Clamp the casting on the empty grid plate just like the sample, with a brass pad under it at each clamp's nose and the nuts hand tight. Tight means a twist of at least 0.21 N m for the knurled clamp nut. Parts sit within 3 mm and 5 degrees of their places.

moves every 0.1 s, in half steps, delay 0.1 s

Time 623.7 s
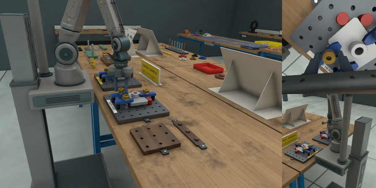C523 R479597484500600500599500484042e439464512

R501500502500482500460
R501500502500548500470
R501500502500592500500e508504523
R501500502502610499500
R501500502502616499500
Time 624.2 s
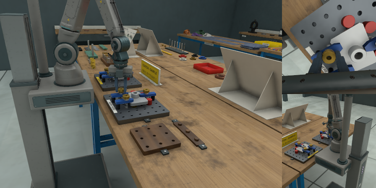C523 R479597484500600500596500473030e439465514

R501500502503616501500
R501500502501614502500e515508535
R501500502501614502500
R501500502501616502500
R500500500502616499500e521514541
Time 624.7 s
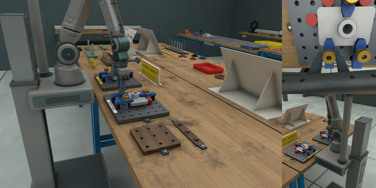C523 R478597484500600500535500406030e442466520

R500502500502614499500
R500502500501614502500
R500502500501614502500
R500502500501614502500e526528554
R500502500500614500500
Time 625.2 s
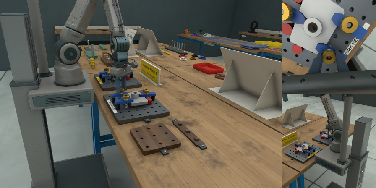C523 R479597484500600500436500423030e447470532

R500502500500614500500e531538558
R500502500500614500500
R500502500500614500500
R500502500501614502500e534550555
R500502500501614502500
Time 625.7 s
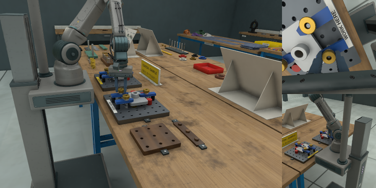C523 R479597484500600500401500516030e455480546

R500502500500614500500
R500502500500614500500e532554544
R500502500501614502500
R500502500501614502500
R500502500501614502500e525554532
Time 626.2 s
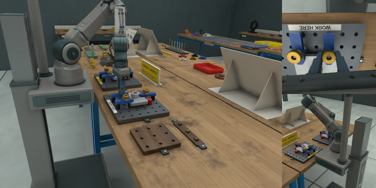C523 R479597484500600500464500593030e462493559

R500502500503614501500
R500502500503614501500e524552526
R500502500503612501500
R500502500503602501500
R500502500503586501500e516536512
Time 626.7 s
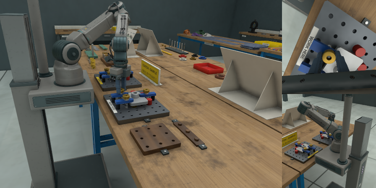C523 R479597484500600499562500578030e468507566

R500502500502552499500
R500502500500520500500
hold
hold
R500502500500464500512
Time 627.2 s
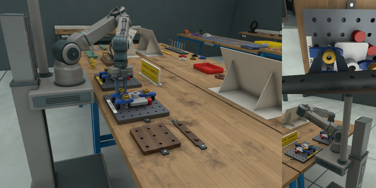C523 R478597484500600500588500547030e470512568

R500502500500428500500
R500502500500402500500
R500500500500390500500e485456478
R500500500500386500500
R500500500499384498500
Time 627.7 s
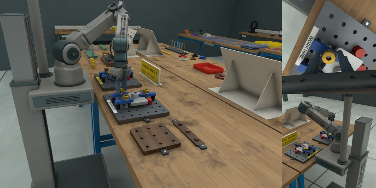C523 R479597484500600500543500590042e467504564

R500498500499384498500e477450472
R498498501500384500500
R500500500498384501500
R500500500499386498500e474452462
R499500498499386498500
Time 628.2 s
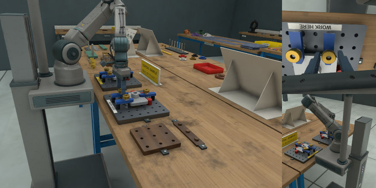C523 R479597484500600500442500581042e461491556

R500500500500384500500
R500498500500384500500
R500498500500386500500e470456448
R500500500499386498500
R500500500499384498500
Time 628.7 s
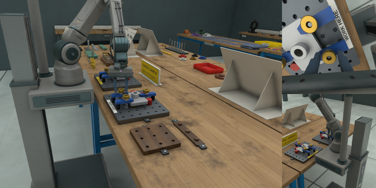C523 R479597484500600500400500490042e454478543

R500498500500384500500e473468449
R500498500498386501500
R500500500497386499500
R500500500499386498500
R499500498500384500500e481484458
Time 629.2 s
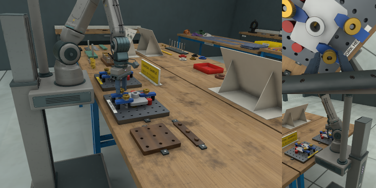C523 R479597484500600500460500409042e446469529

R500500500500384500500
R500500500500386500500
R500498500499386498500
R500498500499386498500
R500500500500386500500e492494477
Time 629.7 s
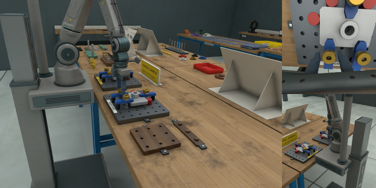C523 R479597484500600500560500420042e441466517

R500500500498384501500
R500500500497386499500
R500500500499398498500
R499500498500420500460
R500500500500482500460
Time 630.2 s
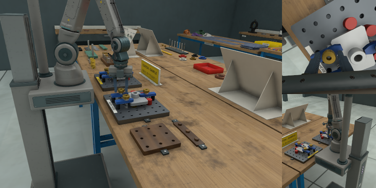C523 R479597484500600500600500509042e439465511

R500500500500548500463
R501500502500590500500e509502520
R501500502502608499500
R501500502502614499500
R501500502501614502500e513506531
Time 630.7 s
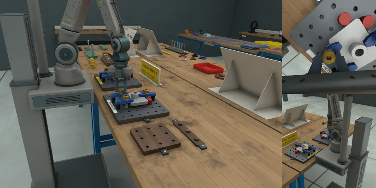C523 R479598484500600500595500470031e440465513

R501500502501614502500
R501500502503614501500
R501500502503614501500e519510537
R501500502501612502500
R500500500501612502500
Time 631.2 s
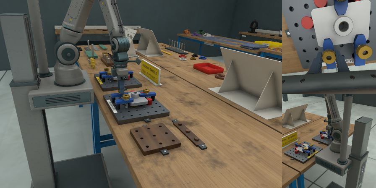C523 R478597484500600500522500402031e443467522

R500500500502614499500e521520545
R500502500502614499500
R500502500501614502500
R500502500501612502500
R500502500500612500500e529534555
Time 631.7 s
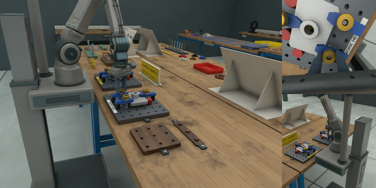C523 R478597484500600500427500431031e449472534

R500502500500614500500
R500502500500614500500
R500502500501614502500e534548555
R500502500501612502500
R500502500501612502500e532552548
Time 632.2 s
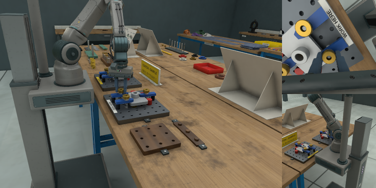C523 R479597484500600500404500527031e456482548

R500502500501614502500
R500502500501614502500e528554541
R500502500501612502500
R500502500501602502500
R499502498500592500500e520542523
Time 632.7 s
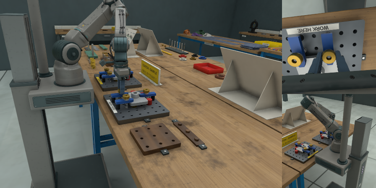C523 R479597484500600500473500596031e463495560

R497502499500578500500
R498502501503568501500
R498502501503562501500
R498502501501562502500e512530514
R498502501500564500500
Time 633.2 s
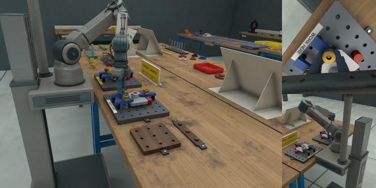C523 R479597484500600500540500592030e467503564

R500502500500562500500
R500502500502562499500
R500502500503558501500e513524506
R500502500503536501500
hold
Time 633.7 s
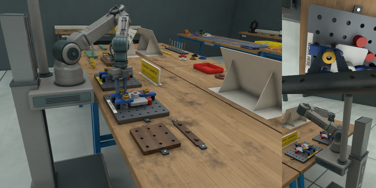C523 R479598484500600499581500558031e469510567

hold
R500502500500502500510
R500502500499502498509
hold
hold
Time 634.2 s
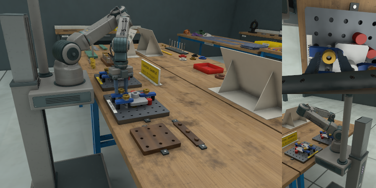C523 R479598484500600500585500553039e470511568

R500498500
R500488500
R500474500501498502500
R500446500500488500500
R500418500500472500540
